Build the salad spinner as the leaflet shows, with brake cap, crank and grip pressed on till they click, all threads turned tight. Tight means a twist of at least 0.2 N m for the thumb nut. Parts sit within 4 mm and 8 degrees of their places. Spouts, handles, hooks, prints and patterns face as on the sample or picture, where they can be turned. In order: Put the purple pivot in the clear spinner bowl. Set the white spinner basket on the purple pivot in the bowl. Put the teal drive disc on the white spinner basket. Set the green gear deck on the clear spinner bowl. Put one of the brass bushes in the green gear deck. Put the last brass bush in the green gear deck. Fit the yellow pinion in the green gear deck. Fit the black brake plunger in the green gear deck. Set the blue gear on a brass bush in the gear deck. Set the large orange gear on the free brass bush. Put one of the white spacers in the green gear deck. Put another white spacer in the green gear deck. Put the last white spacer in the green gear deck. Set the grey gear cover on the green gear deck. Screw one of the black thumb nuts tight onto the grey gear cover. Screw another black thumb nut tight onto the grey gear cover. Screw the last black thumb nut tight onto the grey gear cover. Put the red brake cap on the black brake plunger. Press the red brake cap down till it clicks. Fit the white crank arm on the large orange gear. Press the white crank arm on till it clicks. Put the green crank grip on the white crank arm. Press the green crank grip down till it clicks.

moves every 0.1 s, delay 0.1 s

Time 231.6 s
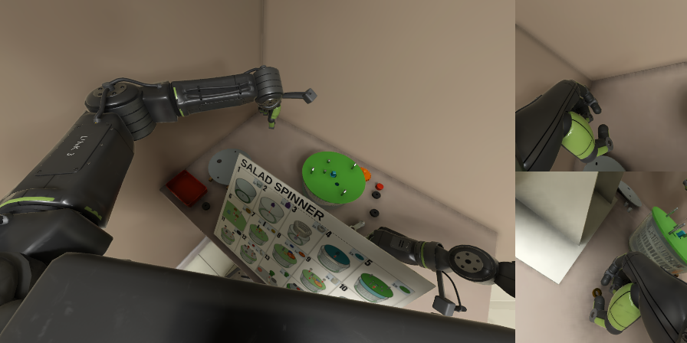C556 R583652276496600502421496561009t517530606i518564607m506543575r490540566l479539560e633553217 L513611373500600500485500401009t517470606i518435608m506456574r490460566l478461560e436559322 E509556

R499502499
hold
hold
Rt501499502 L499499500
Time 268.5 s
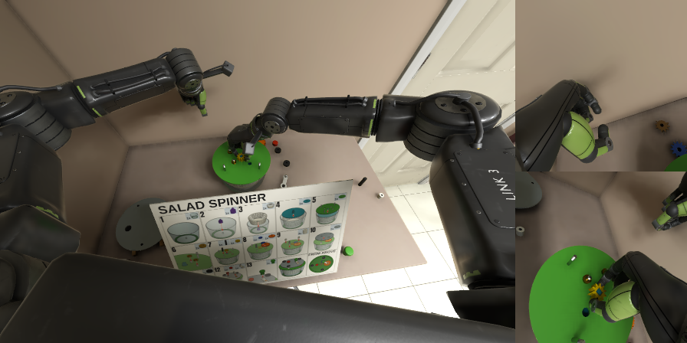C556 R488622347501600499413501550012t516530624i515568625m507545562r490543556l478541551e574552304 L454605380500600500534500406009t517470606i518435608m506456574r490460566l478461560e402555308 E509556

Rt500492500i500506500m500499505r500499502l500499501
Ri500503500m500499506r500498506l500498505
Rt500497500i500499500m500500506r500499504l500499504
R500498498i500498500m499500506
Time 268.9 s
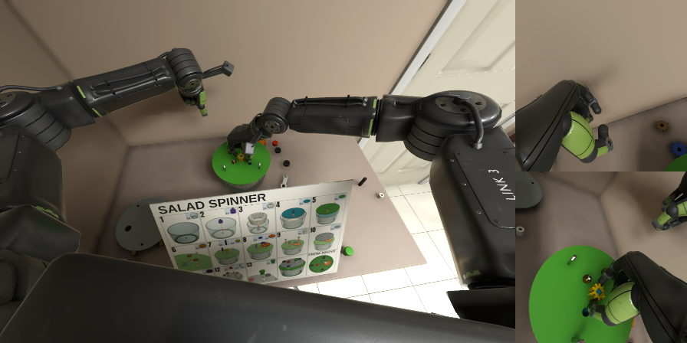C556 R488622347501600499413501550021t516522625i515573625m507544567r490541559l478540553e574552304 L454605380500600500534500406009t517470606i518436608m506456574r490460566l478461560e402555308 E509556

R500494498m499500506r500500502l501500502
R501488499
R501478499t499500500m500500502r500500502
R501471498r500500502l500500502e502483499
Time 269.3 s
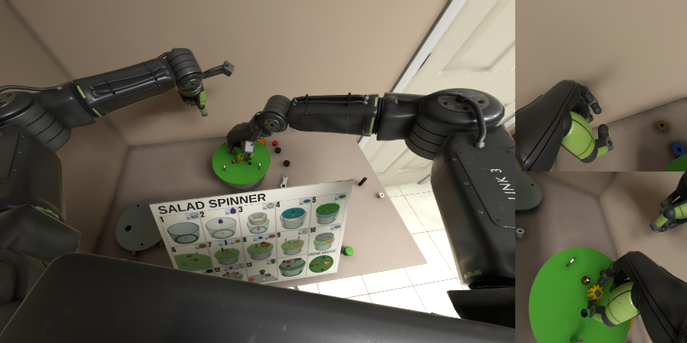C556 R488620347501600499413501550021t516522624i515572625m506544574r490541562l478540557e574551304 L454606380500600500534500406009t517470606i518435608m506456574r490460566l478461560e402555308 E509556

R501472498r500500502
R501479499r500500502l500500502
R501488499
R501496499r500499501
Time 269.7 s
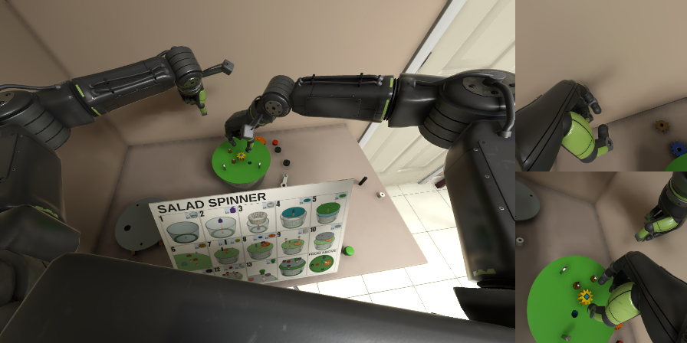C556 R488608347501600500413501550021t515522624i515572625m506543574r490541565l478540559e575544303 L454605380500600500534500406009t517470606i518435608m506456574r490460566l478461560e402555308 E509556

hold
hold
hold
Rt500497500i500505501m500500504
Rt500486502i502515502m499503521
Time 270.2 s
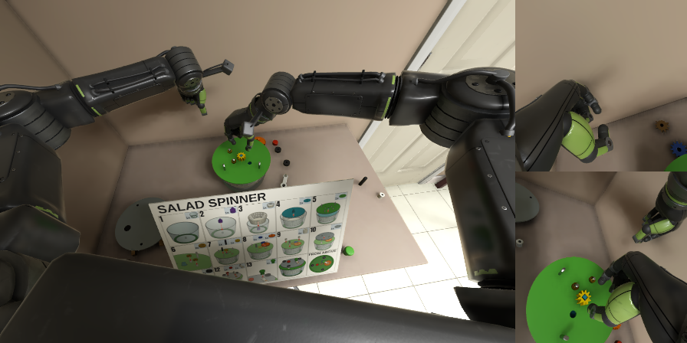C556 R488608347501600499413501550021t515522624i515572625m506543574r490540566l478540559e576543303 L454605380500600500534500406009t517470606i518435608m506456574r490460566l478461560e402555308 E509556

Rt500475501i505526501m498523542
Rt500472498i504524498m498555543
Rt501481496i506517496m501553526
Rm502538507
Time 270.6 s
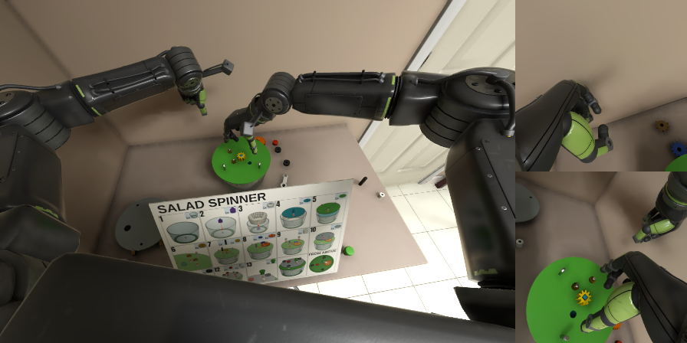C556 R488608347501600499413501550081t515494625i520599626m504581624r490540566l478540559e575544303 L454605380500600500534500406009t517470606i518435608m506456574r490460566l478461560e402555308 E509556

Rt500496499m502516500
hold
hold
R501494499t500514502i501494500m500491500
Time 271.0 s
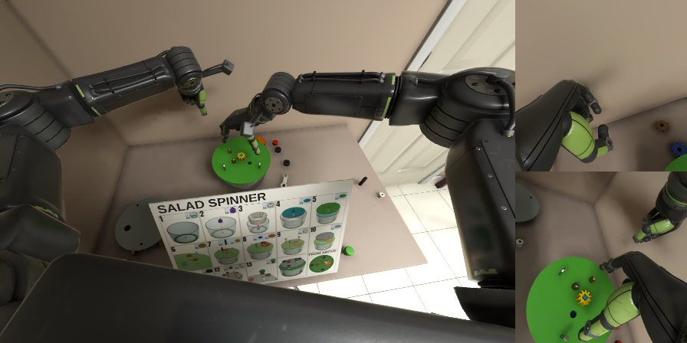C556 R488608347501600499413501550096t515487623i523602626m506606625r490540566l478540559e575544303 L454605380500600500534500406009t517470606i518435608m506456574r490460566l478461560e402555308 E509556

R502487499t500512502i501491500m500488500
R504476499t500514500i500491499m500488500
R508468498t500510499i500491499m500488500
R519469497t500510500i500489500m500488500e516483493
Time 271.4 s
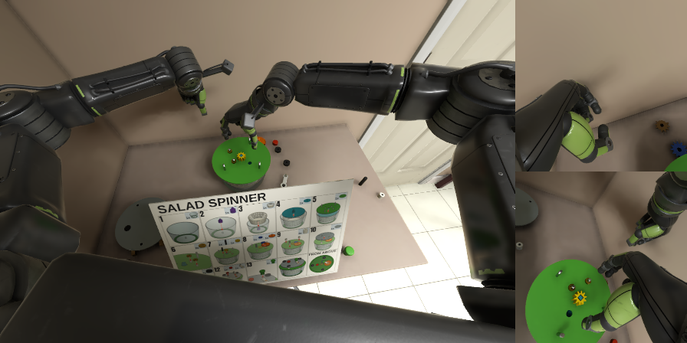C556 R489601347501600500413501550074t515503625i524592625m506593625r490540566l478540559e577541303 L454605380500600500534500406009t517470606i518435608m506456574r490460566l478461560e402555308 E509556

R532476495500501500500t500514500i500487500m500488500e527487489
R544487495t500513500i500488500m500488500e536496485
R551498494500501500500t500510500i500488500m500488500e540504482
R554504494t500509500i500488500m500488500e541508479
